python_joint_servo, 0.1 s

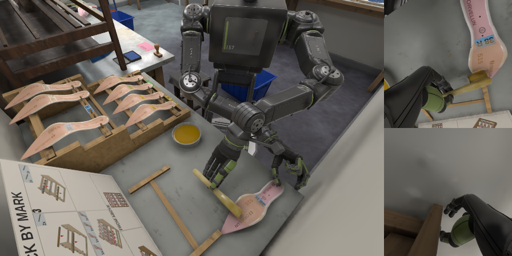R joints 62 -6 -92 66 -22 -36 20, 592 213 816, 95 2 -33, 3 99 13, 39, tips 14 20 124, 24 74 125, 6 74 125, -10 40 66, -22 39 59. L joints 81 10 -83 60 -108 63 34, 676 -15 863, 83 -37 -42, 44 -3 90, 3, tips 14 -40 122, 19 -57 125, 4 -61 125, -12 -62 120, -27 -64 108. Torso joints 330. Base. Camera 924 -16 1387, -65 -16 -75, -23 97 -1
right.servo_j([1.081, -0.099, -1.602, 1.159, -0.386, -0.625, 0.352])
right.gripper.move(0.039)
right.move_thumb(0.014, 0.020, 0.124)
right.move_index(0.024, 0.074, 0.125)
right.move_middle(0.006, 0.074, 0.125)
right.move_ring(-0.010, 0.040, 0.066)
right.move_little(-0.022, 0.039, 0.059)
left.servo_j([1.418, 0.169, -1.443, 1.054, -1.888, 1.096, 0.586])
left.gripper.move(0.003)
left.move_thumb(0.014, -0.040, 0.122)
left.move_index(0.019, -0.057, 0.125)
left.move_middle(0.004, -0.061, 0.125)
left.move_ring(-0.012, -0.062, 0.120)
left.move_little(-0.027, -0.064, 0.108)
torso.move(0.330)
base.move(0.000, 0.000, 0.000)

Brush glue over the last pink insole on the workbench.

right.servo_j([1.071, -0.098, -1.600, 1.152, -0.395, -0.618, 0.365])
right.gripper.move(0.043)
right.move_thumb(0.026, 0.017, 0.125)
right.move_middle(0.006, 0.075, 0.125)
right.move_little(-0.021, 0.039, 0.059)
left.servo_j([1.418, 0.170, -1.409, 0.932, -1.824, 1.086, 0.443])
left.gripper.move(0.000)
left.move_thumb(0.018, -0.059, 0.114)
left.move_index(0.019, -0.043, 0.120)
left.move_middle(0.004, -0.059, 0.125)
left.move_ring(-0.012, -0.057, 0.118)
left.move_little(-0.027, -0.065, 0.109)
